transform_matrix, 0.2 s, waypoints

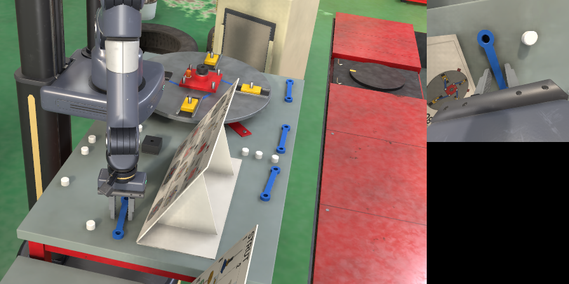R 199 -373 13, 0 -1 -100, -99 -16 0, 32. Base. Camera 546 -1459 1011, -11 82 -56, 98 19 9
matrix: 0.161 -0.987 0.003 0.199 -0.987 -0.161 -0.006 -0.373 0.006 -0.002 -1.000 0.013; gripper: 0.032
base: 0.000 0.000 0.000

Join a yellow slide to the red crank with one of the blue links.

matrix: 0.161 -0.987 0.004 0.199 -0.987 -0.161 -0.006 -0.373 0.007 -0.003 -1.000 0.013; gripper: 0.000
